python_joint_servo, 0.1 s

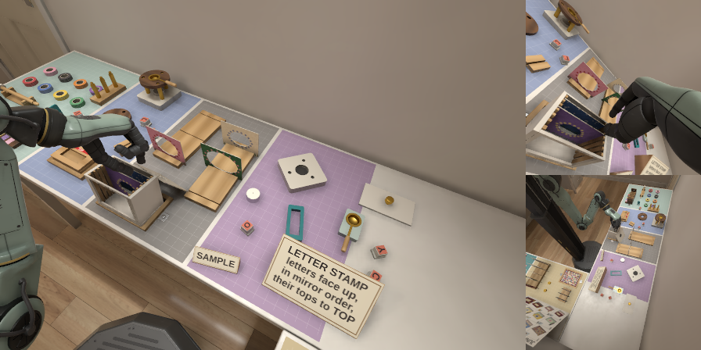R joints -7 3 142 -34 -108 2, 479 -63 156, -3 -30 -95, 92 -37 9, 6, tips 20 39 149, 21 74 150, 8 53 89, -13 48 79. Torso joints 601. Base. Camera 155 -409 619, 61 9 -78, 20 -98 5
arm.servo_j([-0.123, 0.053, 2.480, -0.588, -1.882, 0.042])
arm.gripper.move(0.006)
arm.move_thumb(0.020, 0.039, 0.149)
arm.move_index(0.021, 0.074, 0.150)
arm.move_middle(0.008, 0.053, 0.089)
arm.move_ring(-0.013, 0.048, 0.079)
torso.move(0.601)
base.move(0.000, 0.000, 0.000)

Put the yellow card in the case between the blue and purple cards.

arm.servo_j([0.023, 0.033, 2.514, -0.389, -1.855, 0.090])
arm.move_thumb(0.019, 0.039, 0.149)
